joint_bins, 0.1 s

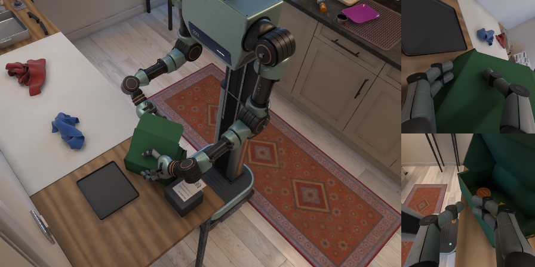R joints -11 -3 99 53 -91 -6, 356 -29 112, -5 83 -56, 100 7 1, 14, tips 0 -16 145, 12 15 146, -12 15 147. L joints -1 2 85 62 -68 61, 497 61 105, 32 -80 -50, -37 -60 71, 56, tips 0 38 145, 12 -36 147, -12 -36 147. Torso joints 921. Base. Camera 844 720 1281, -42 -43 -80, -77 64 5

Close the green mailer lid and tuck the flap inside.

125 127 123 130 130 112 30 128 128 128 128 128 128 128 128 128 128 128 128 128 128 128 112 128 128 128 128 128 128 128 128 128 128 128 128 128
